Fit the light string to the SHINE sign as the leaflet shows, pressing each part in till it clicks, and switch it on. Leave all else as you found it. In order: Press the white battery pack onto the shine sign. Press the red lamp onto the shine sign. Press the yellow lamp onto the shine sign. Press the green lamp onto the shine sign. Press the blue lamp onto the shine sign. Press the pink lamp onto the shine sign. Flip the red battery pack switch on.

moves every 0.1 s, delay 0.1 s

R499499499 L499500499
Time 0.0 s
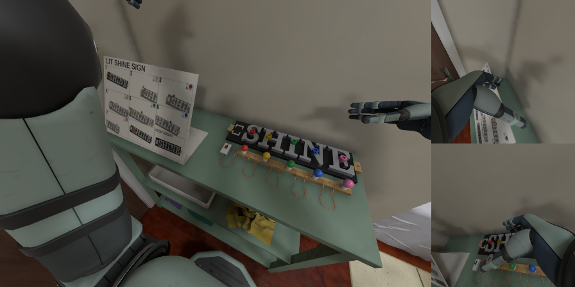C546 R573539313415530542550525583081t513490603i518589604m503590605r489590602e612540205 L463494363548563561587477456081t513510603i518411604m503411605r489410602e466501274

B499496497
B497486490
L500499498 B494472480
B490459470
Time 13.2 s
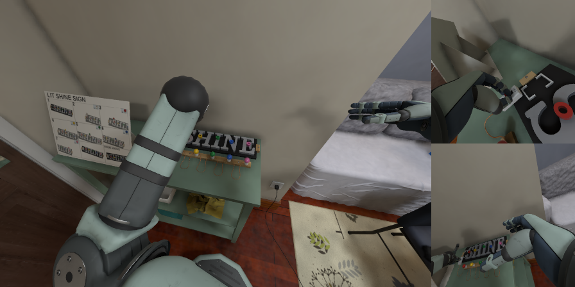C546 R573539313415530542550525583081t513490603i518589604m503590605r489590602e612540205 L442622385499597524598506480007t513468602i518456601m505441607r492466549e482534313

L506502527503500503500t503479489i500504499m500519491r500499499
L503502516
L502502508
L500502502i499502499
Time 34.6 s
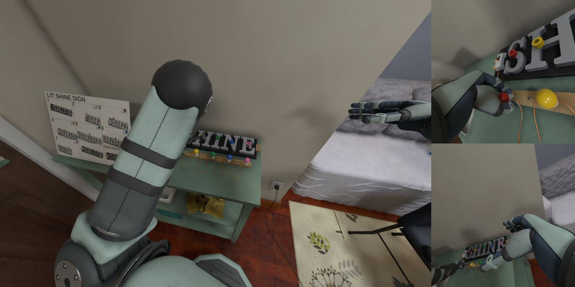C546 R573539313415530542550525583081t513490603i518589604m503590605r489590602e612540205 L456627365500600500555500416021t513480604i520453606m505440605r492466556e484523302

Lt501487497i498505497m500507498r500500498
Lt500497500i500502500m500503500r500500499
Lt500498501m500503501r500500501
Lt500502501i501497501m500499501r500500501
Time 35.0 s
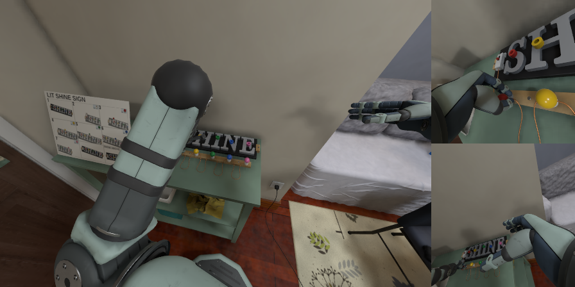C546 R573539313415530542550525583081t513490603i518589604m503590605r489590602e612540205 L456627365500600500555500416011t513474604i520458605m505444605r492466555e484523302

Lt500495499i499500499m500502499r500500499
Lt501489496i499502498m500505498r500500497
Lt501488496i499504498m500506498
L499499500t500492498r500500498
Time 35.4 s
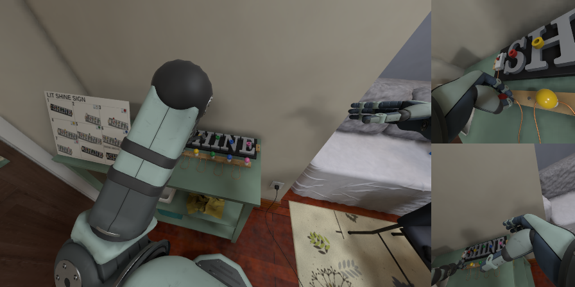C546 R573539313415530542550525583081t513490603i518589604m503590605r489590602e612540205 L456627365500600500555500416005t514469602i519459603m506444605r492466553e484523302

L499495500t500495499m499507498r500500498
L500490501i499502500r500500498
L501483505t500494498i499503499m500507497r500500498
L502478513t501492497i499505499m500503499r500500498
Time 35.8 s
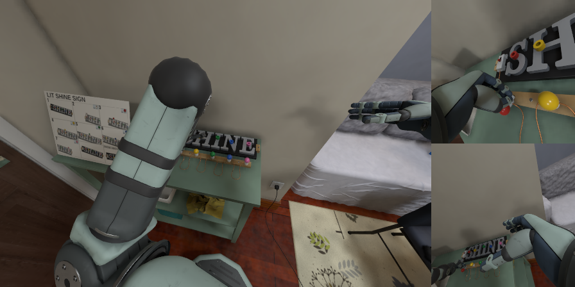C546 R573539313415530542550525583081t513490603i518589604m503590605r489590602e612540205 L456623366500600500555500416000t513467602i519459604m505451603r492466551e483521301

L504478525t501490496i499506498m500503499r500500498
L505484527t500504502i501499501m500498503r500500505
L503493516t500503503m500500503
Lt500501502m500501502
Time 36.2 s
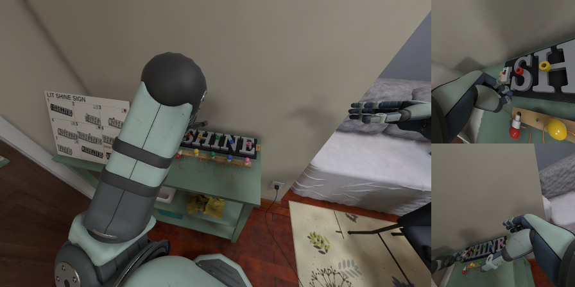C546 R573539313415530542550525583081t513490603i518589604m503590605r489590602e612540205 L458616375500600500555500416000t512467603i520459605m505452604r492467552e482521301

Lt500497501m500504500
Lt500495500m500505500
Lm500504500
Lt501495498i499502499m500501499
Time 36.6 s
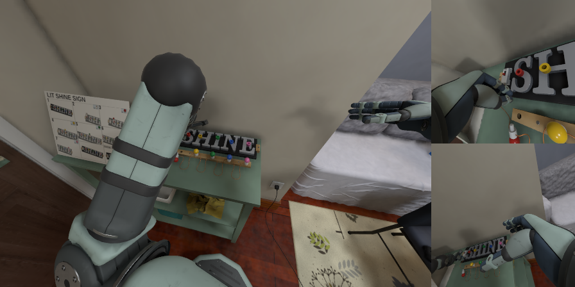C546 R573539313415530542550525583081t513490603i518589604m503590605r489590602e612540205 L458616375500600500555500416000t512465605i520458605m505456605r492466555e482521301

Lt502487495i498507498m500505497r500500498
Lt501492497i499505498m500503498
Lt500497499i499503499m500501500r500500498
L498499497501497499500t501500500i500499500m500499501
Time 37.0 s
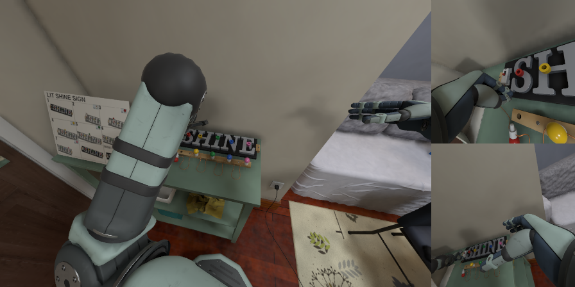C546 R573539313415530542550525583081t513490603i518589604m503590605r489590602e612540204 L458616375500600500555500416000t512463604i520459605m505457604r492466553e482521301

L497499495503493498500t501500500r500500501
L496499492506489497500t501504500i500497499m500496500r500500502
L496500489507486497500t501501500i501494501m500499500
L495499487508484497500t501504500i501494500m500497500
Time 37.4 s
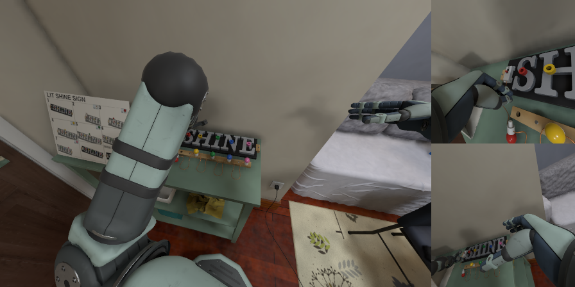C546 R573539313415530542550525583081t513490603i518589604m503590605r489590602e612540204 L457616373502600506564503423000t512466604i519458605m505454605r492466554e482520300

L494499487509484496500t500501500i500496500m500499500r500500501e504499495
L495500487510484496500t500505500i500495500m500496500e502498496
L494500486510484496500t500507500i500493500m500493500e500498498
L494500486511485497500t500510500i500490500m500490500e499498498
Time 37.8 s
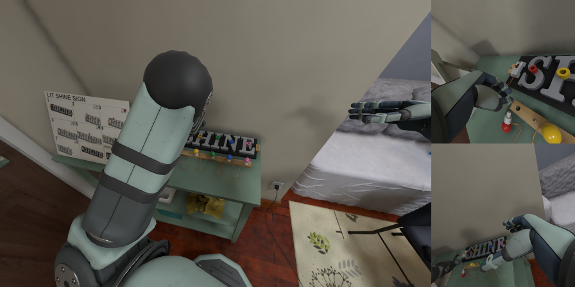C546 R573539313415530542550525583081t513490603i518589604m503590605r489590602e612539205 L455616368505598521582508444009t513471604i520450605m505450605r492466555e484519297

L494500485512486497500t500511500i500489500m500489500e501499498
L494500485513487496500t500510500i500490500m500490500e501500499
L494501484513488495500t500507500e500501501
L493503484514489495500e503504503
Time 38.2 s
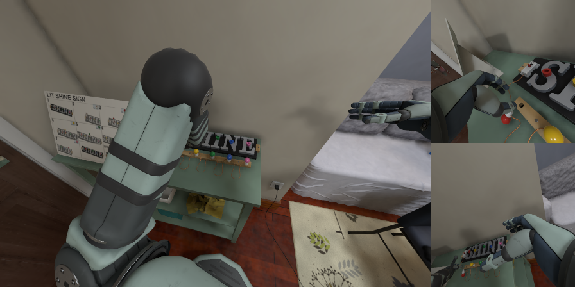C546 R573539313415530542550525583081t513490603i518589604m503590605r489590602e612539205 L453616363505593537591512460030t512482604i520439605m505439605r492466555e484519296

L493505484515490494500e505507506
L494508484515492493500e504510510
L494510485515493492500e507515512
L493511485515495491500e508519515
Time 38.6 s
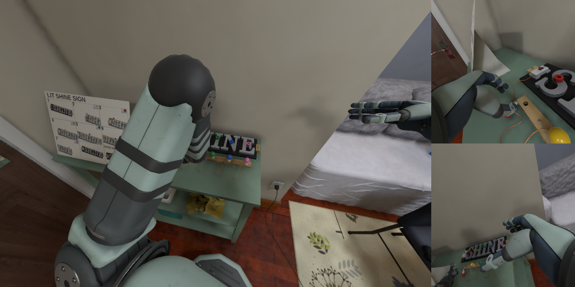C546 R573539313415530542550525583081t513490603i518589604m503590605r489590602e612539205 L451618357507582556596510475035t512484604i520437605m505437605r492466555e485521298

L494511486514497490500e507521517
L495509488511498491500e506520514
L496507492508499494500e508517509
L497503495505500497500e507512504
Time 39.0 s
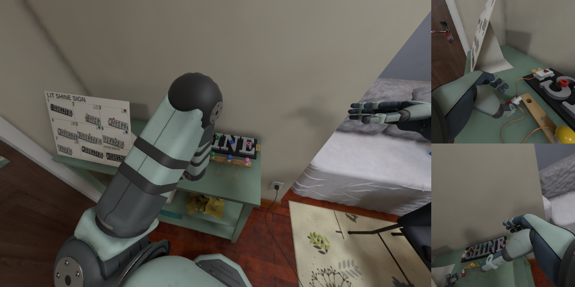C546 R573539313415530542550525583081t513490603i518589604m503590605r489590602e612540205 L450622352514569571598501480035t512484604i520437605m505437605r492466555e489530305

L498501497502500498500e504506502
Le502502500
hold
hold
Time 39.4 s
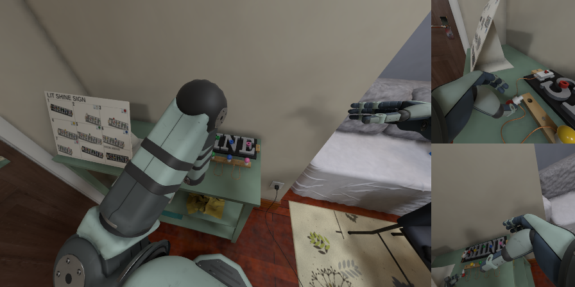C546 R573539313415530542550525583081t513490603i518589604m503590605r489590602e612540205 L449623352515567572598500480035t512484604i520437605m505437605r492466555e490531305

hold
L499507500e495508509
L498514501e493515517
L498518503e496519517
L499517504t500499500i500501500m500501500e500519512
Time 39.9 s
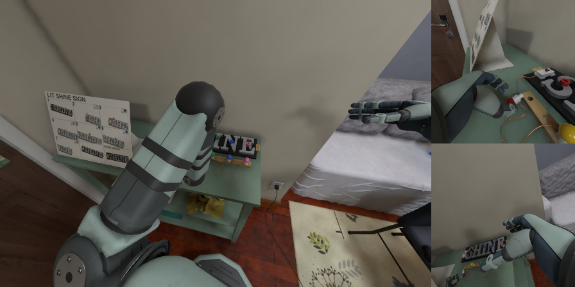C546 R573539313415530542550525583081t513490603i518589604m503590605r489590602e612540205 L449626352515568572598500480035t512484604i520437605m505437605r492466555e489536310

L500514504t500495500i500502500e501516508
L500511503t500499500i500501500
L499506502
hold
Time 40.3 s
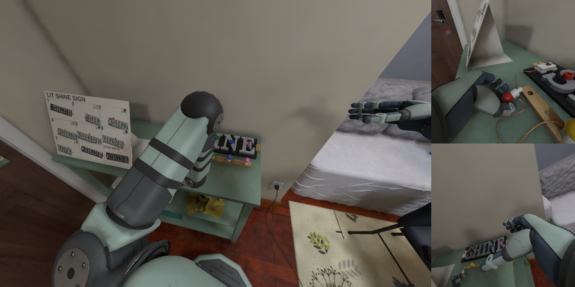C546 R573539313415530542550525583081t513490603i518589604m503590605r489590602e612539205 L449631354515568572598500480031t512482604i520439605m505438605r492466555e489540312

hold
Lt500499500i500501500m500501500
Lt500495500i500505500m500504500
hold
Lt500496500i500505500m500504500
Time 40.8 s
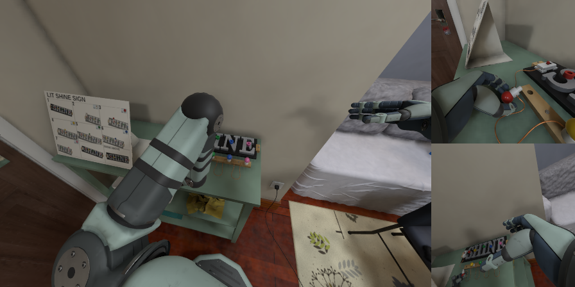C546 R573539313415530542550525583081t513490603i518589604m503590605r489590602e612539205 L449632354514568572598500480030t512482604i520440605m505439605r492466555e489541313

Lt500496500i500505500m500504500
Lt500496500i500505500m500504500
Lt500496500i500505500m500504500
Lt500499500i500501500m500501500
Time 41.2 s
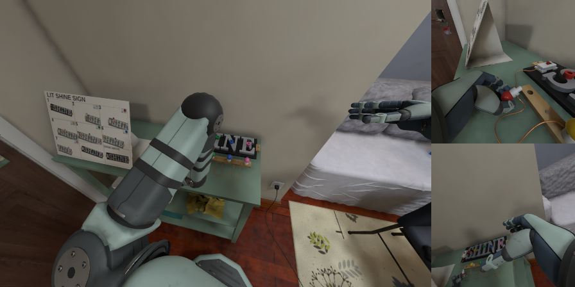C546 R573539313415530542550525583081t513490603i518589604m503590605r489590602e612539205 L449632354514568572598500480019t512477605i520446605m505444605r492466555e489541313

Lt501494498i499502499m500502499r500500499
Lt501488496i499505498m500504498r500500497
L499499500t502486496i499506498m499506498
L500490502
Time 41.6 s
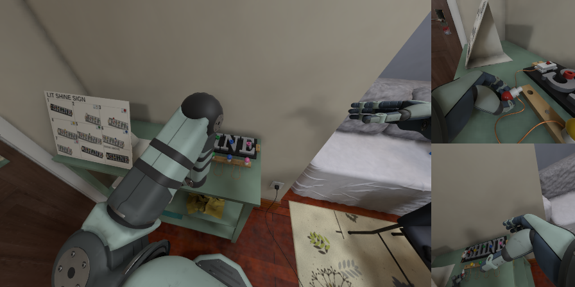C546 R573539313415530542550525583081t513490603i518589604m503590605r489590602e612539205 L449632354515568572598500480018t513476604i520447605m506444605r492466554e489541313

L500480504i499507498m500507498r500500498
L501475505499502503500t501490497i499506498m500506498r500500498
L500476505497504506500t501492498m500505498r500500498
L500482505494507510500i499505499r500500498
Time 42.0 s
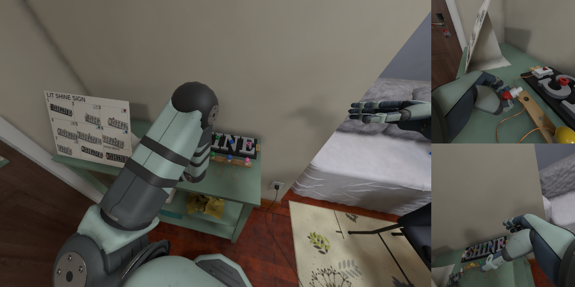C546 R573539313415530542550525583081t513490603i518589604m503590605r489590602e612539205 L450625356514568572598502479017t513475604i520447605m505445605r492466551e486533310

L500488505493508512500r500500498
L500493504492509514500r500500498
L500494503492510514500
L500495503491510515500
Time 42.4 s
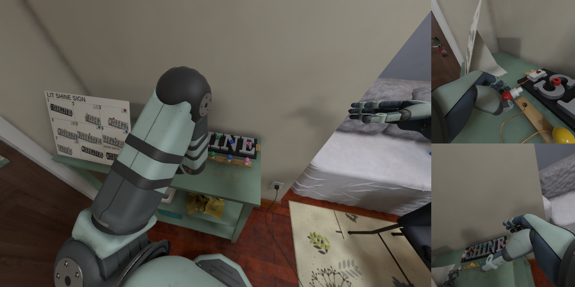C546 R573539313415530542550525583081t513490603i518589604m503590605r489590602e612539205 L450620358510577564594515468017t513476604i520447605m505445605r492466549e483527306

L500494503492510514500r500499499
L501495503492510514500
L501495503491510515500
L501495503491509515500
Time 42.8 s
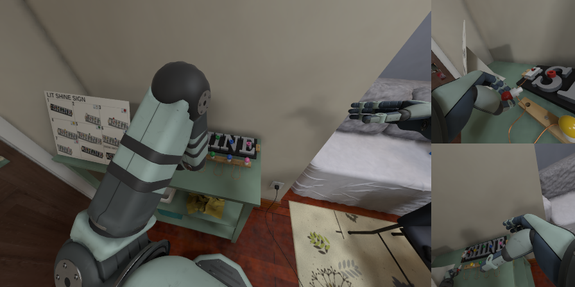C546 R573539313415530542550525583081t513490603i518589604m503590605r489590602e612539205 L450618359501585553583528452017t513476604i520447605m505445605r492465548e483524304

L501495503491509514500r500499499
L501496503491510515500
L501497504491510515500
L501498504491509515500
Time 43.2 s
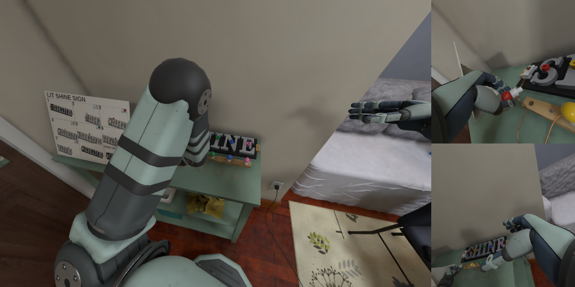C546 R573539313415530542550525583081t513490603i518589604m503590605r489590602e612539205 L451617360489590542568538438017t513476604i520447605m505445605r492464547e484523302

L501498504491509514500
L501498504491509514500
L501499504491509514500
L501501504491509515500
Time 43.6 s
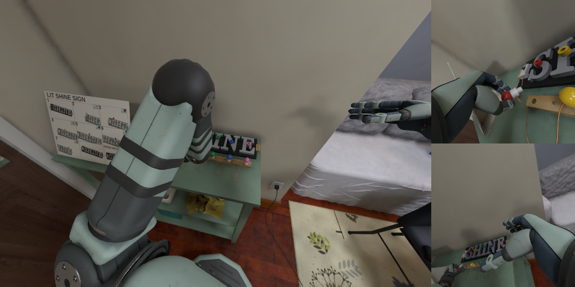C546 R573539313415530542550525583081t513490603i518589604m503590605r489590602e612539205 L451616362474591532551541424017t513476604i520447605m505445605r492464547e485523301

L501501504491509515500
L501502504491509515500
L501502504490509514500
L502502505490508514500e496504508
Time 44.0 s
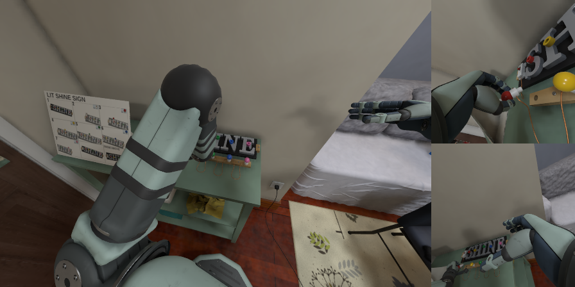C546 R573539313415530542550525583081t513490603i518589604m503590605r489590602e612539205 L452616363456587524529539412017t513476604i520447605m505445605r492464547e488525301

L502502505491508514500e494504510
L501503504491509515500e500506507
L501503504490509515500
L501503504490509515500
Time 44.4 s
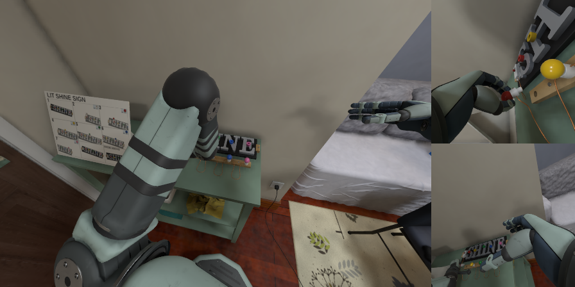C546 R573539313415530542550525583081t513490603i518589604m503590605r489590602e612540204 L452617365443580519512531406017t513476604i520447605m505445605r492464547e487526303

L501504503490508514500e503508505
L501504502490508514500e498508508
L500504501491508514500e500508507
L500505500491508514500e505510504
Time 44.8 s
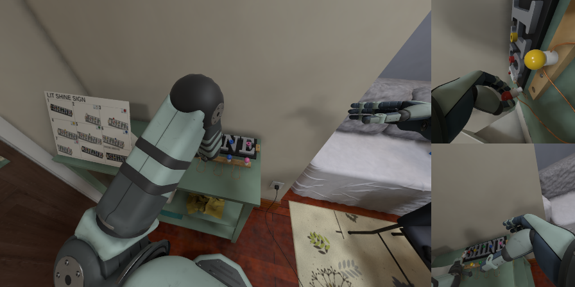C546 R573539313415530542550525583081t513490603i518589604m503590605r489590602e612540205 L453618367428568516493516402017t513476604i520447605m505445605r492464547e488530305

L500505500491508514500e504509505
L500504499492507511500e500507506
L499504499495505508500e497505507
L499502499497502504500
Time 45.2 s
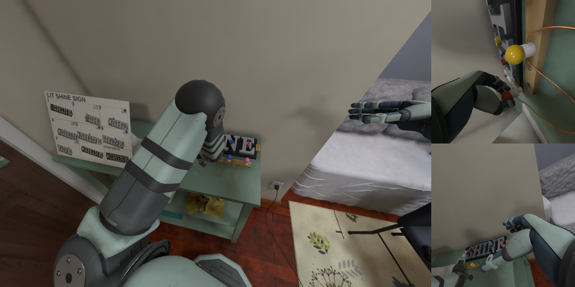C546 R573539313415530542550525583081t513490603i518589604m503590605r489590602e612540204 L453620367419556517481502402017t513476604i520447605m505445605r492464547e489533307

hold
L499499500t500491498i499505498
hold
hold
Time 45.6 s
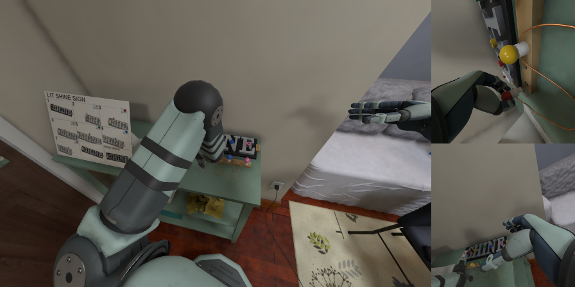C546 R573539313415530542550525583081t513490603i518589604m503590605r489590602e612540204 L453620367417554517480500402017t512476604i520448605m505445605r492464547e488533308

hold
L499501500
L500503500
L500505500
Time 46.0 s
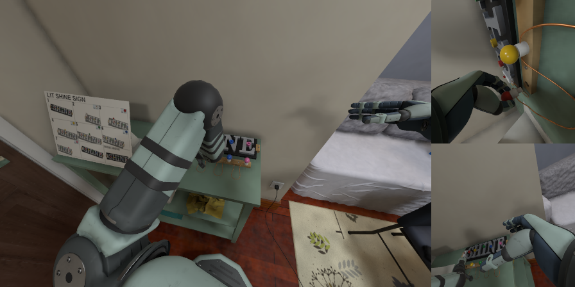C546 R573539313415530542550525583081t513490603i518589604m503590605r489590602e612540205 L453621367417554517480500402017t512476604i520448605m505445605r492464547e488533308

L501506500
L500506500
L500506500
L499505499
